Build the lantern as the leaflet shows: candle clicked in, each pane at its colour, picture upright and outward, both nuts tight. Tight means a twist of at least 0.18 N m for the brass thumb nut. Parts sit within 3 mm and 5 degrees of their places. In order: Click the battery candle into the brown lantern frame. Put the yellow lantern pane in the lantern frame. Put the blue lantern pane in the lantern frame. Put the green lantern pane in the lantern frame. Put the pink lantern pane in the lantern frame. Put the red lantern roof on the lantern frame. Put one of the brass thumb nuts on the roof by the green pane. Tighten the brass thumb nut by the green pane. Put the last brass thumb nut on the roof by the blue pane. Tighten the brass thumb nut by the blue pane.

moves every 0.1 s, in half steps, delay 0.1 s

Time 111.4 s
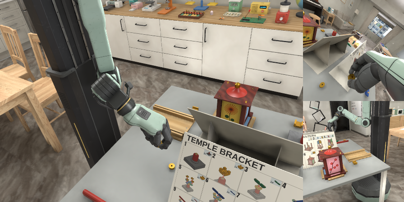C537 R490648383509600499590492458016t520538648i531573650m508574649r487552567e439630467

R500464500e500462500
R500470500e500468500
R500482500e500482500
hold
hold
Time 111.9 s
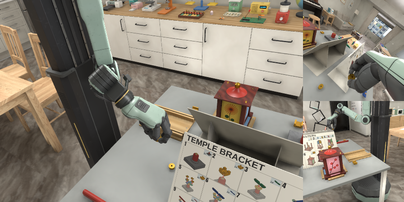C537 R490642383509600499590492458016t520538648i531573650m508574649r487552567e439624468

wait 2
R504478507500492503500
R512456514500484503500
R524448527500474503500
R534450543501468501500
R545460558500464500500
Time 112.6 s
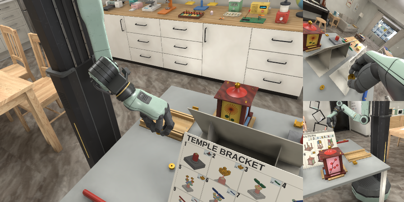C537 R495632389507600500597493475016t520538648i531573650m508574649r487552567e441624461

R552472567499462499500
R556484574499462499500
R558492576498464496500
R559500580498464496500
R562508583498462496500
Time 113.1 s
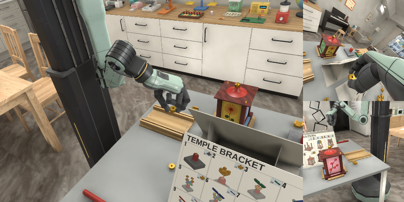C537 R509628406508600500600492506016t520538648i531573650m508574649r487552567e442624461

R564512584498464493500
R564516584498464493500
R562520583497464494500
R562524580497464494500
R562526580498464496500
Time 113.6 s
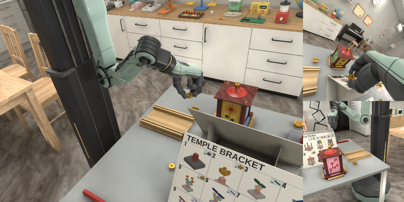C537 R527632429511599499591490540016t520538648i531573650m508574649r487552567e443624463

R562528580497464494500
R561528576498462493500
R559528574500462494500
R558530570498464496500
R556530566497464494500
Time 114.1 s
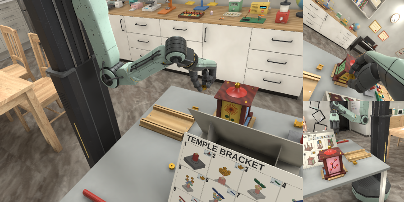C537 R543640450514599500571490569016t520538648i531573650m508574649r487552567e450623461

R553526563498464496500
R550526560498464496500
R547524555498462496500
R546522551500462497500t501513497
R544520547500464497500
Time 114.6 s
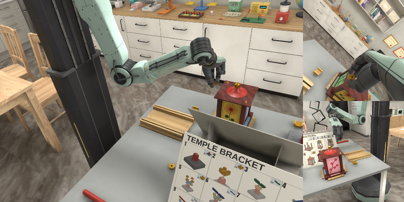C537 R558647466516599502543491590016t520538648i531573650m508574649r487552567e464620459

R540520542500464500500
R537516537500464500500
R535512533500464500500
R532510530499464501500
R529508527497464503500
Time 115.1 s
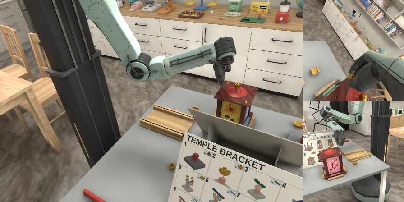C537 R568652477514599507509492599016t519538649i531573650m508574649r487552567e482614458

R528506523497464503500
R525504520497464503500
R520504516496466504500
R519502515496466504500
R517500511493464504500
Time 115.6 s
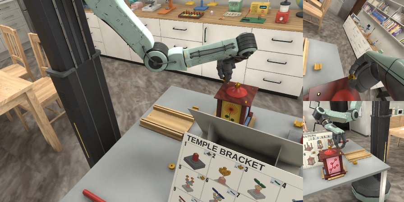C537 R575654483507599507475495597016t519538649i531573650m508574649r487552567e500604460

R514500508493466504500
R512502508492468506500
R509502505492470506500
R504500504493476504500
R501500501496486502500
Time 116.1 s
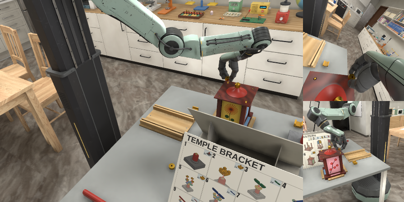C537 R578655485500600502445499583016t519538649i531573650m508574649r487552567e513592464

R500498500497494500500t503511497i498492498m500497499
Rt503509497i499493498m501498499
R500500500
hold
R500500500500498500500m500498500
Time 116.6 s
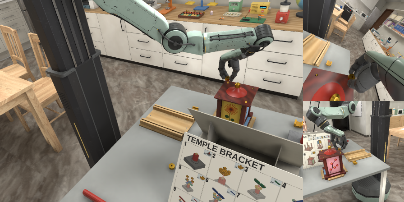C537 R578655485500600500443500582017t520538648i532573650m509574649r487552567e514591464

hold
hold
R504500504
R507502507
R507502507i498492498m500497499
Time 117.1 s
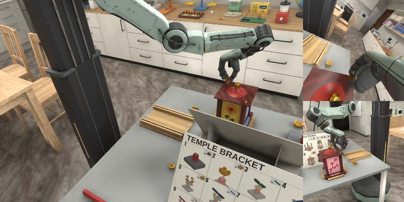C537 R579655485500600500442500581017t520538648i532573650m508574650r487552567e515589465

R504502504
R501500501t502510498
hold
hold
hold
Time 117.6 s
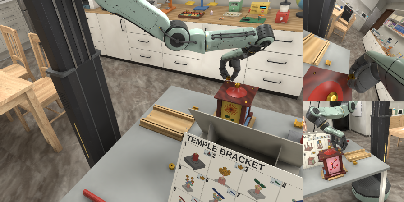C537 R579655486500600500442500581017t520538649i531573651m508574650r487552567e516589465

hold
R500504500
R500508500
R500508500
R500508500
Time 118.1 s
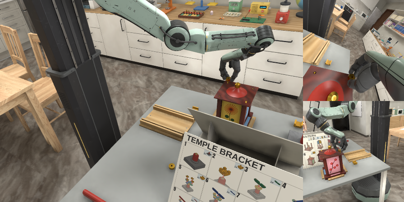C537 R579657486500600500442500581017t520538649i531573651m508574650r487552567e516588465

R500510500
R500510500
R500508500
R500510500t502511497m499496498
hold
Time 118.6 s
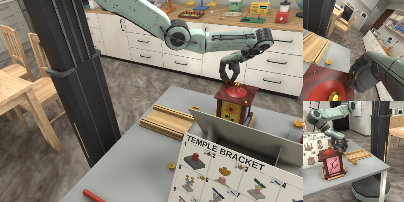C537 R579659486500600500442500581017t520538649i531573651m508574650r487552567e517588465

Ri498491497
Rt502512497
hold
Rt502514496i498490497m500496499
R500502500499502499500t503515496
R501502499499508499500m500495498
R501502499500532500500
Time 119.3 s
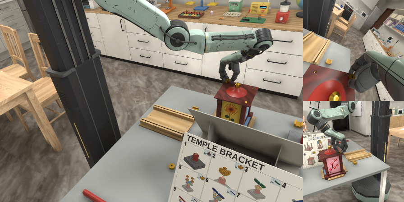C537 R579659486500600500447500585016t520538649i531573651m508573649r487552567e516589465

R500502500500556500500
R499502499500566500500
R499502499500572500500
R499502499501578499500
R497502500501580499500
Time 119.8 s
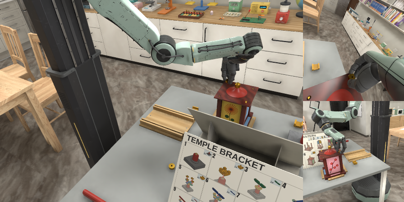C537 R579659486500600500511500599016t520538649i531573651m508573649r487552567e498605462

R497502500500582500500
R497502500500582500500
R497502500500576497500
R497502500500572497500
R497502500500570500500
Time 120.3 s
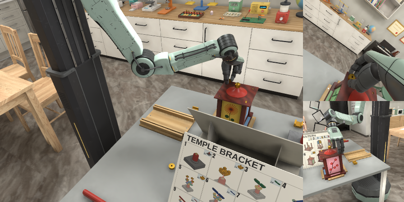C537 R579659486500600500574500567016t519538649i531573651m508573649r487552567e477617464

R499502501500568500500
R497502503499564499500
R497502503499562499500
R497502503499562499500
R497502503499562499500
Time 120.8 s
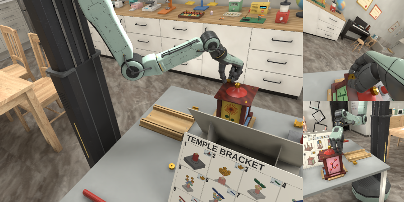C537 R579659486500600500598500518016t519538649i531573651m508574649r487552567e466620468

R499502501500562500500
R499502501500560500500
R497502503500562500500
R499502504499564501500
R500502503499566501500
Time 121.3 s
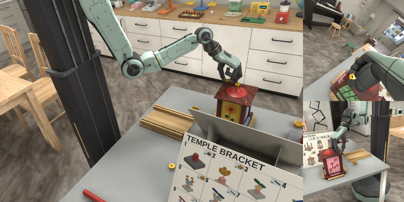C537 R579659487500600500589500454016t519538648i531573651m508574649r487552567e467619473

R500502503499570501500
R500502503499574501500
R500502503499578501500
R500502503499580501500
R500502503499582501500i498489496
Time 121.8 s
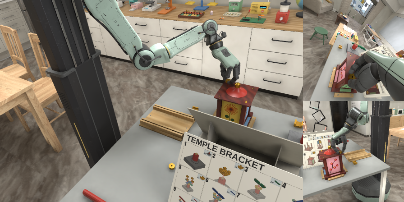C537 R579659487501600500536500407016t519538648i531573651m508574649r487552567e482613482

R502502504499582501500
R503500503500580500500
R501500501501576501500t503512496i498491497m500495498
R501502501500552503500t502505499i499496499m500498500
Rt500499500i500501500m500501500
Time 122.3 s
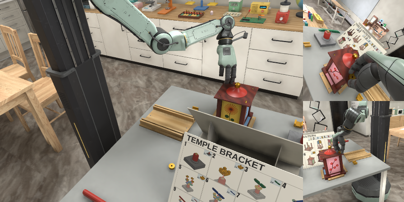C537 R579660487500600499476499403017t518538648i532573650m508574650r487552567e501600489

R499500501501480501500
R499498501501444501500
R497496500500426500500t500499500i499500500m500501500
R497498500499420499500t500498500i500502500m500502500
R497500500499418499500t500493500i500506499m500506500r500499502
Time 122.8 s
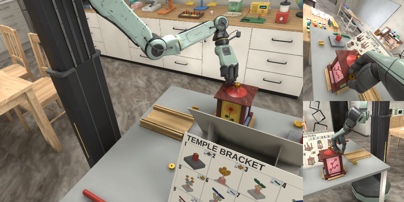C537 R579659487500600499534500406023t518535649i532577651m507577650r487552568e487610485

R497500500500420500500t501493500i499508499m501507500r500497507
R499500499501422499500t501497500i499505499m501505500r500497508
R499500499501424499500i499501500m501500500r500498508
R497502497501428499500m500498500
R498502496501432499500i500499500r500500503
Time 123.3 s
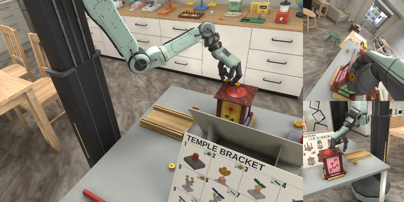C537 R579659487500600499588500453032t519531649i531582650m508581650r487548578e470618475

R500500497501436499500i500499500
R499500499501438499500r500500501
R499500499501440499500
R500502497501440501500
R500500497501440501500
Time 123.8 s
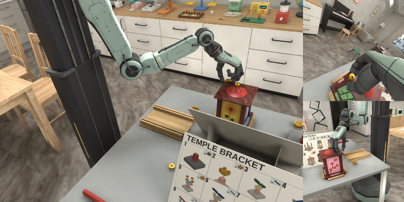C537 R578659486500600499599500510031t519531649i531581650m508581650r487548579e465620470

R501500499503440500500
R501500499503440500500
R501500499501440501500
R499500499501436501500
R501500499501432501500
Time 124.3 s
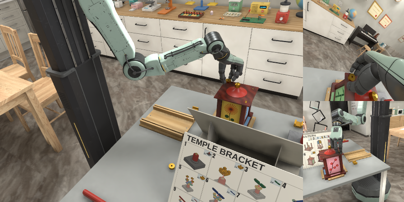C537 R579659486501600499580500559031t519531649i531581650m508581650r487548579e472618466

R501502499501432501500
R501500499500428503500
R501500499500422503500
R501500499500420503500
R501500499500422503500
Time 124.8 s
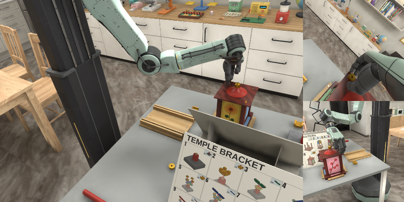C537 R579659486501600499522501598031t519531649i531581650m508581650r487548579e491609462

R501500499500422503500
R500500500500424503500t500504500i500496500m500496500
R500500503500428503500
R501500501500432503500t500504500i500496500m500495500
R500500500499452501500t500504500i500496500m500495500
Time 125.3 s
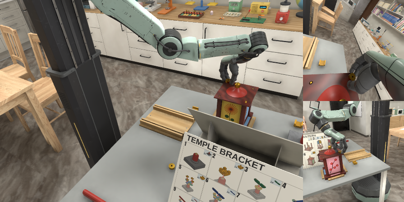C537 R579660486501600500453500588023t520535649i531577650m508577650r487548579e513592464

R500498500499478501500t500504500i500495500m500495500
R499498499t500504500i500501500m500501500
Rt500504499i499498499m500499499
Rt501509497i499495498m500495498r500500497
Rt502514496i499491498m500492497r500500496
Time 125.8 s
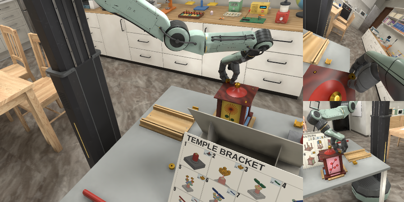C537 R580660486500600500444500583018t519538648i531576650m508575650r487549578e516589465

Rt502513496
R499498499500520500500t502513496m499492497r500500497
R499498499500548500500r500500497
R497498497500564500500r500500497
R497498497501572499500r500501497
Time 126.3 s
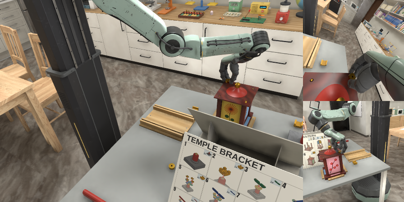C537 R579660486499600499472500596017t519538648i531575650m508574650r487549573e508597463

R499498499500578497500
R499498499499582499500r500501497
R497498500501582499500
R497498500501580499500i499492497r500501497
R499498501500576497500
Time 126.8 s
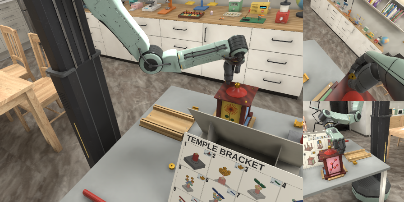C537 R579660486499600500552501585017t519538648i531575650m508574649r487550568e485613463

R499498501500572497500
R499498501499570499500
R499498501499568499500
R499498501500566497500
R500498503500562497500
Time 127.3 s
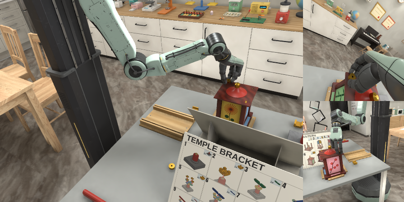C537 R578660486500600500591500542017t519538648i531575649m508573649r487551567e469619467

R500498503499560499500
R500498503500560500500
R500498503500562500500
R500498503499562499500
R500498503499562499500
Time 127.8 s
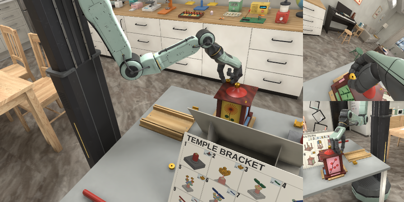C537 R578660486500600500598500479017t519538648i531575649m508573649r487551567e465620471

R500496503499562499500
R502498504497564500500
R503498503499568501500
R503496503500572500500
R503496503500576500500
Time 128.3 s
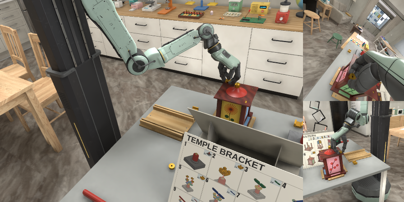C537 R578660487500600501565500424017t519538648i531575649m508573649r487551567e473617478

R503498503499580501500
R504498504499582501500
R504496504499582501500
R503496503499580501500
R504496501499576501500i498493498r500501500
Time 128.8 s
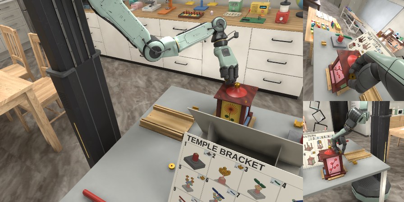C537 R579660487501600500501500400017t519538648i531575649m508573649r487551567e493606487

R503496500499556501500t501506498i499497499m500497499
R501496501500526500500t500499500i501500500m500500501r500499500
R500496500501488501500i501500500m500501500r500499500
R500494500501450501500i500501500
R497496500500428500500t500499500m500501499
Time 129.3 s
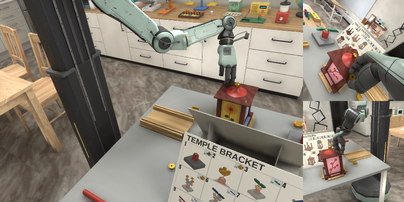C537 R579660487500600500493500400020t519536648i532576650m507575650r487550567e496603488

R497496500499422499500i500502500m500501500
R497498500499418499500t500496500i500504500m500504500
R499502499500420500500t500496500i500503500m500504500
R499502499500422500500m500504500r500500502
R499500499501424499500r500499506
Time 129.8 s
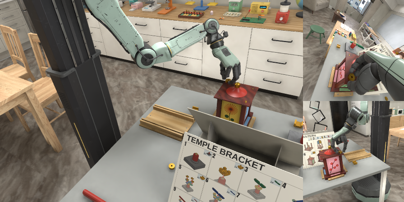C537 R579659487499600499570500429029t519532648i531580650m507581650r487550569e476616479

R497502497501428499500i499501500r500499506
R499502499501432499500m501500500r500499507
R499502499501436499500r500499506
R499502499501438499500r500499505
R500502497501438501500
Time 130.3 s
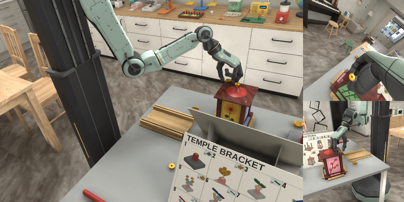C537 R578659487500600499599500485030t519532648i530581650m508581650r487548579e466620472

R500502497501440501500
R501500499503440500500
R501500499503440500500
R501500499501440501500
R501502499501440501500
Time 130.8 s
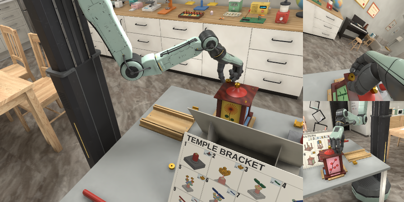C537 R578659486500600499591500542030t519532648i530581650m508581650r487548579e468620467

R501502499501438501500
R501500499501434501500
R501500499501432501500
R501500499501428501500
R501500499500424503500
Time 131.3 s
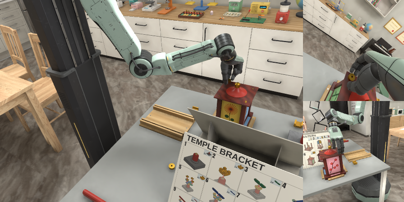C537 R579659486501600499553500585030t519532648i530581650m508581650r487548579e482614463

R501500499500422503500
R501502499500420503500
R500502500500420503500
R501500501500422503500t501502500i500498500m500496500
R501500501500428503500t501504500i500496500m500495500
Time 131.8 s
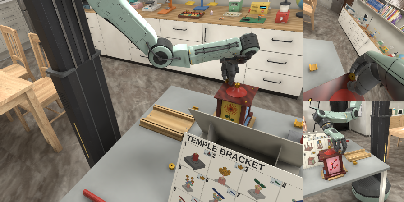C537 R579660486501600500473500596027t519533648i530580650m508579650r487548579e504600462

R500500500499430504500m500495500
R500500500499446501500t500503501i500496501m500498500
R500498500499474501500t500503500i500501500m500500499
Rt500504500
Rt500505500m500501500
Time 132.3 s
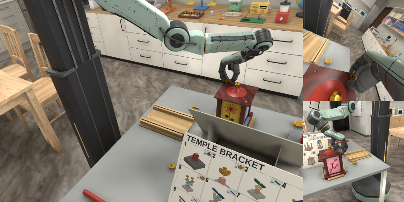C537 R580660486500600500444500583021t520537649i531578650m508577650r487548579e516589465

R499500499500500500500t500500499i500499500
Rt501504498i500496499m500497499r500500499
R499500501t501508497i499494499m499494498r500500496
Rt501512497i499493498m499493497
R500498500500504500500t501509498i499496499m500496498r500500496
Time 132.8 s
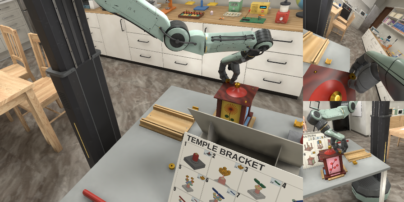C537 R579660486500600500445500583018t519539648i530576649m508575649r487548576e516589465

R500498500500528500500r500500497
R499498499500554500500m500496499r500500497
R499498499501566499500t501509498r500501497
R497500500501574499500t502511497i499495498m500495498r500501497
R497500500500580500500t502512497i499494499m500494498r500501497
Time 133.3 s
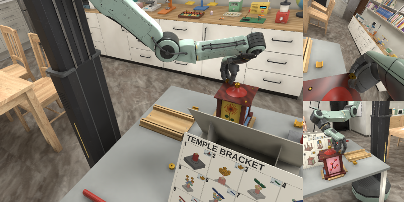C537 R579660486500600499498500600018t519539648i530577649m508576649r487549571e502602462

R497500500500580500500t502513496i499493498r500501497
R497500500501580499500
R497500500500580497500r500502498
R499498501499576499500
R499498501499570499500
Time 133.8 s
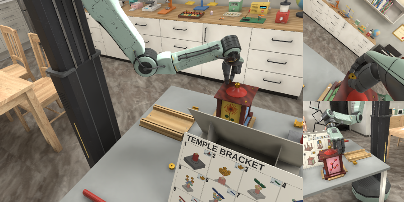C537 R579660486499600500567501574017t520540648i530577650m508576649r487552567e479615464

R499500501500568497500
R499500501499566499500
R500498500499562499500
R500500500499560499500
R501498501499560499500
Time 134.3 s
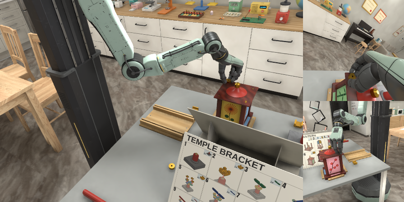C537 R578660486500600500596500528017t520540648i531577650m508576649r487552567e467620468

R500498500499560499500
R500498500500560500500
R501498501500562500500
R501498501499562499500
R501498501500564500500
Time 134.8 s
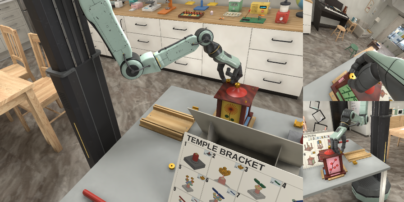C537 R579660487500600500595500470017t520540648i531577650m508575649r487552567e466620472

R500498500499564501500
R500498500499568501500t500512496
R501498501500574500500
R501498501500576500500
R501498501499578501500
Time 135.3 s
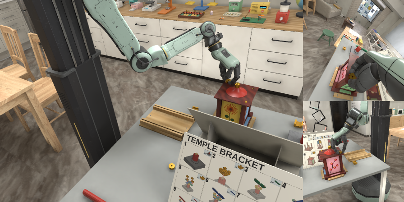C537 R579660487501600500549500413018t519539648i530576649m508575649r487552567e478615480

R503498500499582501500
R503498500500582503500
R501498499501578501500
R501498499501572501500t501510497i499495499m500495498
R500498500500548503500t501504499i500498499m500498499
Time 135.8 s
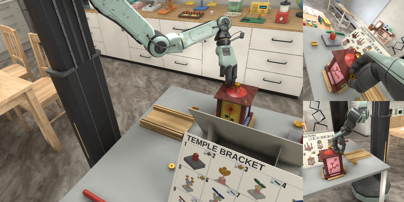C537 R579660487501600499479500402018t519539648i530576650m508575649r487552567e499601488

R500498500500516503500t501500500i500501500m500501500
R497498500501474501500t500499500
R496496499501440501500i500501500m500501500
R496496499500424500500t500499500i500501500m500501500
R497498500500420500500t500498500i500503500m500503500
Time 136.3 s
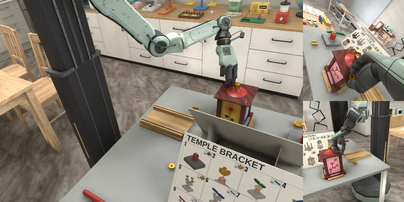C537 R579659487500600500520500402022t519537648i531578650m508578650r487552567e491607486

R497500500500418500500t500497500m500503500
R499502499500420500500t500497500i500501500r500499501
R499502499501422499500t500497500r500498506
R499502499501424499500i500501500m500501500
R499502499501428499500t501498500r500499507
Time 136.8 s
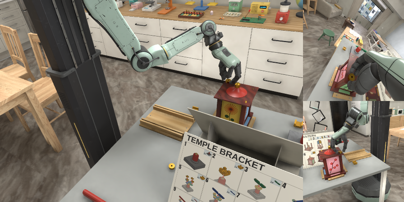C537 R579659487499600499578500437029t519533648i531580650m508581650r487550572e472618477

R499502499501434499500r500499506
R499502499501436499500r500499505
R499502499503436500500r500499503
R500500500503438500500r500500502
R501500499503440500500
